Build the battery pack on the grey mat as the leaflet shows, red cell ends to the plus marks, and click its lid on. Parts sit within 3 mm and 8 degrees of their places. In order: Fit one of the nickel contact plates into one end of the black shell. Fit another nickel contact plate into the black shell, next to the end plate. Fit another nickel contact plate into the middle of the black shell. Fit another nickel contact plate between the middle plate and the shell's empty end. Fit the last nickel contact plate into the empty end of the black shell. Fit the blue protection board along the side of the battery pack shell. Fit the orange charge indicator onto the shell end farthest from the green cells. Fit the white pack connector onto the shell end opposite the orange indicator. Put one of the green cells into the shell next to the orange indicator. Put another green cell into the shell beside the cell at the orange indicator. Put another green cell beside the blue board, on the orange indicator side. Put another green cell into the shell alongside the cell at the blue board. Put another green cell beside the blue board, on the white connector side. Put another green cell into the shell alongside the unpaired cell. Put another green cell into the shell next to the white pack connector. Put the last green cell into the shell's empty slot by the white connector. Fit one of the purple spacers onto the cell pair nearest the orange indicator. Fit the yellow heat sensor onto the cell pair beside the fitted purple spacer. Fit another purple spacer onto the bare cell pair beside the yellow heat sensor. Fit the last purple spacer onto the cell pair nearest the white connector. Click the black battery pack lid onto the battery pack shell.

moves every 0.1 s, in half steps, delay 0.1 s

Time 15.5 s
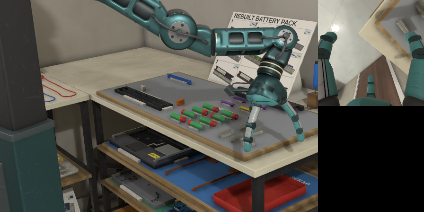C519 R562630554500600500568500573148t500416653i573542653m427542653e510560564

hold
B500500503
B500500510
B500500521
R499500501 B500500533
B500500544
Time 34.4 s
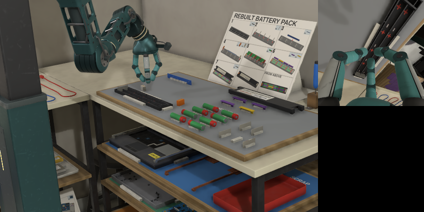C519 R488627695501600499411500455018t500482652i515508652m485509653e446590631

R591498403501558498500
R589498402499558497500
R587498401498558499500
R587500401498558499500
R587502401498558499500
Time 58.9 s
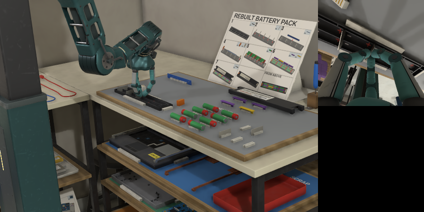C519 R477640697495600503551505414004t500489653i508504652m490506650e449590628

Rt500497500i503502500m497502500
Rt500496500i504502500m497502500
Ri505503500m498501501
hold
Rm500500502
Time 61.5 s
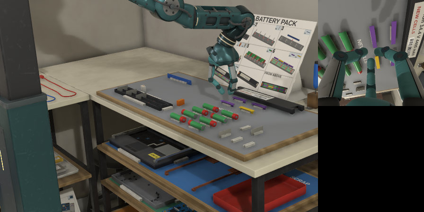C519 R553630657511599503599489503018t500483653i515509652m485509652e505554634

R536502421502418492500
R529500420501418494500
R525502419503418495500
R520502421502418497500
R517504421502416497500
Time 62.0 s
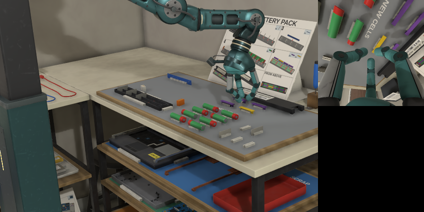C519 R562631636510598516572482567018t500483653i515509652m485509652e505556624

R513504419500412496500
R510504417497410493500
R506504420492410493500
R502504422488410493500
R502504427485412491500
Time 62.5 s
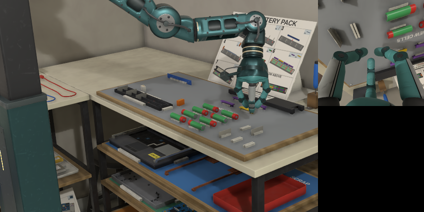C519 R564631615499598518502482598018t500483653i515509652m485509652e498566616

R500506434480420490500
R499508448479434492500
R497512466483454494500
R499514478489472496500
R499510490495486497500
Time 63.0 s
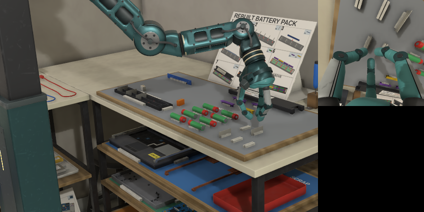C519 R564633601499600501447498585018t500483653i515509652m485509652e489575612

R499504497
hold
R500500500
R500502500
R500508500
R500514500
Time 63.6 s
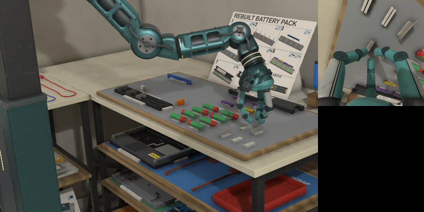C519 R564635600500600500444500583018t500483653i515509652m485509652e488576612

R498518499
R498522499
R498520499500498500500
R500516500
R500512500
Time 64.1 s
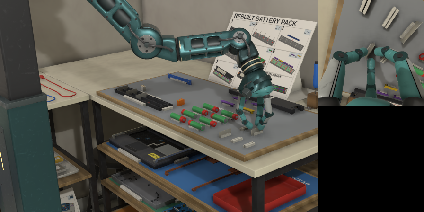C519 R564639600500600500443500582018t500483653i515509652m485509652e488576612

R500508500
hold
hold
hold
Rt500505500i496498500m504498500
hold
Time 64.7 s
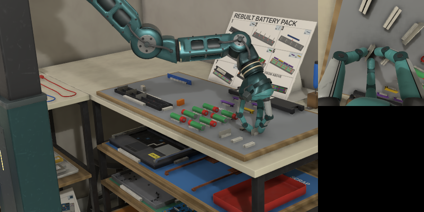C519 R564641600500600500443500582016t500484653i514508652m486508652e488576612

Rt500506500i496498500m504498500
Rt500506500i496498500m504498500
Rt500505500i496498500m504498500
Rt500501500i496498500m504497500
Rt500500499i495497500m500500499
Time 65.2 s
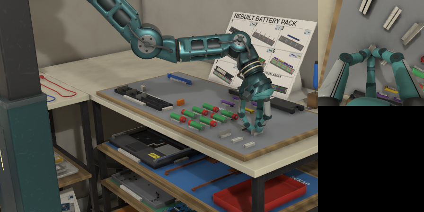C519 R564641600500600500443500582005t500490654i510506653m491505653e488576612

Ri495497500
Rt500505498i498499498m503498498
Rt500508497i496498497m507496498
hold
Rt500506497i496497497m505497498
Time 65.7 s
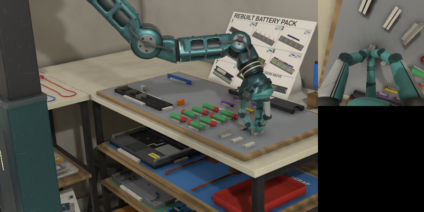C519 R564641600500600500443500582001t500490653i508504653m493504652e488576612

Ri496497497m504498498
Ri496497497
hold
hold
R500482500
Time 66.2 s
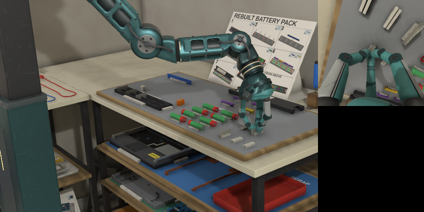C519 R564641600500600500443500582001t500490653i507504652m493504652e488576612

R501466503500504500500i497497498m504497498
R503460511507516500500i497497498
R504464521513534501500i497496498
R504476535520556502500i497496498m504497497
R504488547523572504500i497496498m504497497
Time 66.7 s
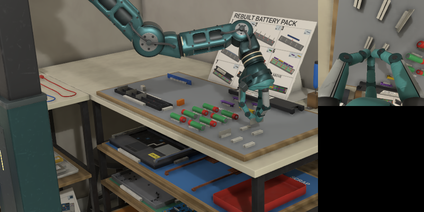C519 R564633604501600509463492593001t500490653i508504652m493504652e492573613

R507494555523582504500i497496498m504497497
R505496557519586504500t500505498i497496498m504497498
R503496560514588504500i498496498m504497498
R501496561510588503500i498496498m504497498
R499496564505588503500i498496498m504496497
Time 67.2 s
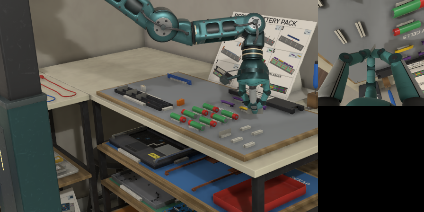C519 R566632619511597520537478590001t500490653i508504652m493504652e501563617

R497498563503586502500i498496498m504496497
R494496564503584502500i498496498m504496497
R491498562502582504500i498496499m503496498
R486498562501582503500i498496499m503496498
R484498562501582503500i497496498m503496498
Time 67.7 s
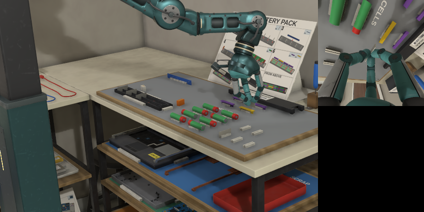C519 R564631636520597509589478540001t500490653i508504653m493504652e505557624

R478500564501582505500i497496498m504496498
R474498563502580508500i498496498m503496498
R466498564503580511500i498496498m504496498
R456498565503578514500i498496498m503496497
R442500566503576518500i498496498m503496497
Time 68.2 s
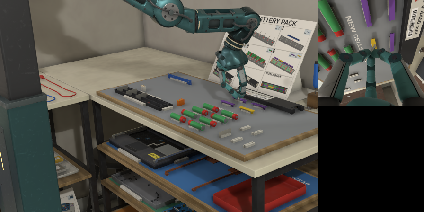C519 R556631652515599497595485472001t500490653i508504652m493504652e502559630

R429500567502572520500i498496498m503496498
R412500569502566520500i498496498m503496498
R398502569501558517500i498496498m503496498
R388502563502544513500i498496498m503496497
R381502555502532508500i497496498m503496497
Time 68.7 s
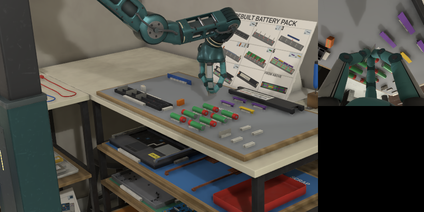C519 R533631670497600495568498426001t500490653i508504652m493504652e486574633

R376502547502522504500i497496498m503496498
R375504542500516500500i497496498m503496498
R372506538502510497500i498496498m503496498
R375506533505506496500i498496498m503496498
R387508525506504494500i498496498m503496498
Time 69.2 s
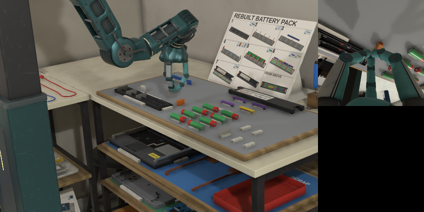C519 R500632681497600497557499418001t500490653i507504652m493504652e460588629

R410510518506502494500i497496498m503496498
R444520511i497496498m503496498
R476528504503500499500i497496498m503496498
R495522501i497496498m503496498
Rt501506497i497496498m503496498
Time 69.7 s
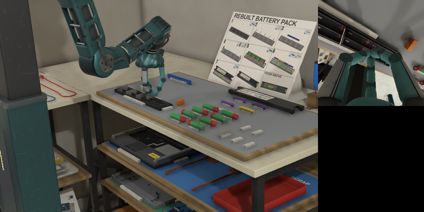C519 R487636683501600500556500417001t500490653i507504652m493504652e450591624

Rt501506497i497496498m503496498
R500500500t501506497i497496498m503496498
R500500500502500501500i497496498m503496498
R500502500506500506500i497496498m503496498
R501504498510500511500i497496498m503496498
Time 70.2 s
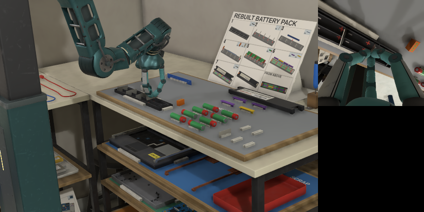C519 R487637684499600502556502417001t500490653i507504652m493504652e450591624

Ri497496498m503496498
R501506498i497496498m503496498
Ri497496498m503496498
Ri497496498m503496498
Ri497496498m503496498
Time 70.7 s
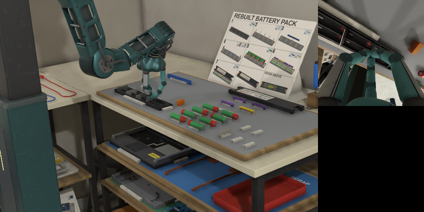C519 R487638683495600505556506418001t500490653i507504652m493504652e451591623

Ri497496498m503496498
Ri497496498m503496498
R500502500i497496498m503496498
R500504500i497496498m503496498
R498506499i497496498m503496498
R498506499502500501500i497496498m503496498
R498506499i497496498m503496498
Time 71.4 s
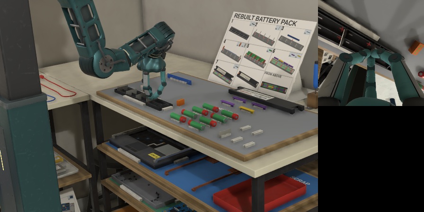C519 R487639683496600505556506418001t500490653i507504652m493504652e450591623

R498504499i497496498m503496498
R498502499i497496498m503496498
Ri497496498m503496498
Ri497496498m503496498
Ri497496498m503496498
Rt500504498i498497498m502497498
Rt500501499i499499499m501499499
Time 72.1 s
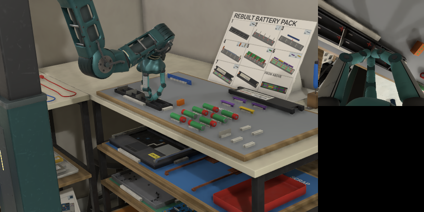C519 R486639683495600505556507418001t500490653i507504652m493504652e450591622

Rt500499500i501500500m499500500
Rt500499500i501501500m499501500
Rt500499500i502501500m498501500
Rt500498500i503501500m497501500
Rt500494499i505503500m495503500
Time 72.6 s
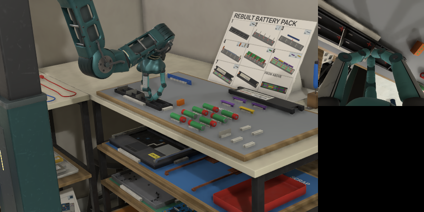C519 R487639683495600505556507418005t500488653i509505652m491505652e450591622

Rt500495499i505503500m495503500
hold
Rm498501501
hold
hold
R500482500i501501500m499500500
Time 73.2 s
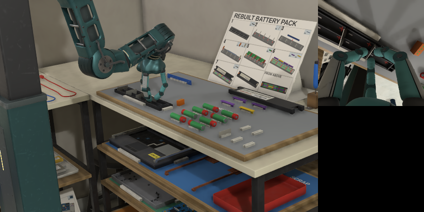C519 R487639683495600505556507418017t500483652i514508652m486508653e450591622

R502462497
R516452477498506499500
R533454452497516501500
R552466424497526501500
R567476405497532501500
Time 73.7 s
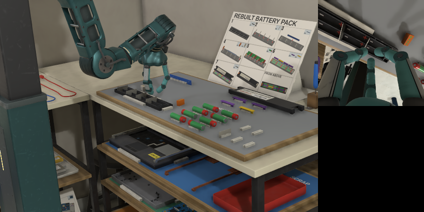C519 R491630677496600505550507414018t500483652i515509652m485509652e451591621

R574486393496536500500
R575492391496538500500
R576496389496540500500
R574496388494542499500
R574498388494542499500
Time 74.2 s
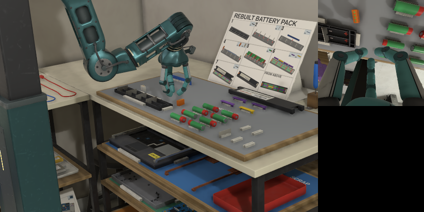C519 R510627649497600504519505402018t500483652i515509652m485509652e455591614

R573502385494544499500
R572506387496544500500
R571508386497542498500
R570510388495542497500
R566512390495540497500
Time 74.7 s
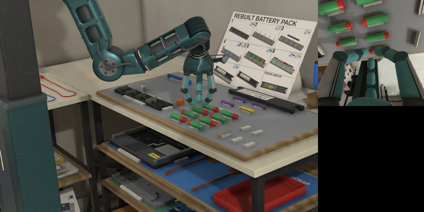C519 R528628620498600503481502402018t500483652i515509652m485509653e464589607

R558516404497534498500
R547520421497528498500
R532526447497518498500
R519528469497510498500
R506520490
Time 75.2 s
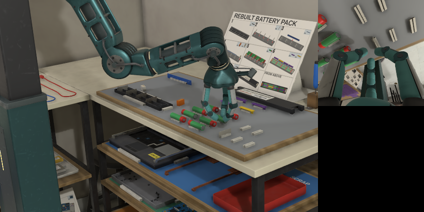C519 R540633600499600501458500409018t500483652i515509652m485509652e470586601

R501508498499502497500
hold
R500500500
hold
R500506500
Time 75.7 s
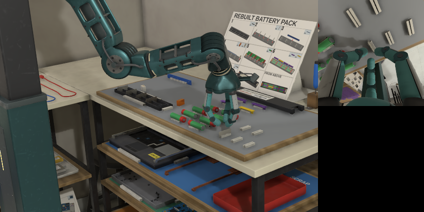C519 R540635599500600500456500410018t500483652i515509652m485509652e470586601

R500514500
R498520499
R498520499
R500520500
R500518500
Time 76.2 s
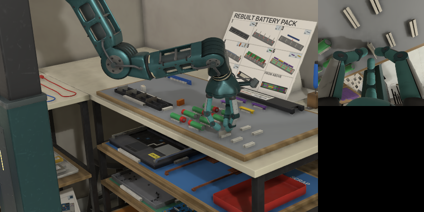C519 R540639599500600500456500410018t500483652i515509652m485509652e469586601

R500512500
R500506500
hold
R500502500
hold
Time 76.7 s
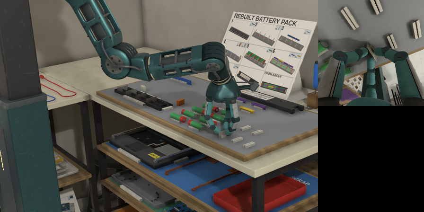C519 R540641599500600500456500410018t500483652i515509652m485509652e469586601

hold
Rt500503500i498499500m502499500
Rt500505500i496498500m504497500
Rt500505500
Rt500505500i496498500m505497500
Rt500505500i496498500m500500499
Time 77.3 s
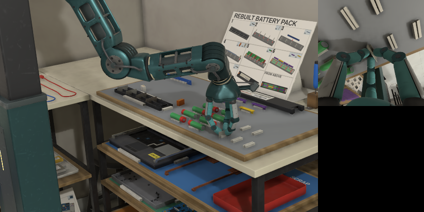C519 R540641599500600500456500410010t500488653i512507652m488507653e469586601

Rt500505500i496498500
Rt500506500i496498500
Rt500503498i498499498m503498499
Rt500505497i495497497m506496498
hold
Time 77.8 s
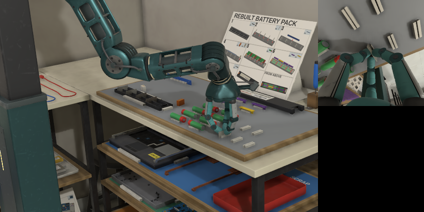C519 R540641599500600500456500410005t500490653i510506653m490505651e469586601

Rt500505497
hold
hold
hold
R501480498
R499460502
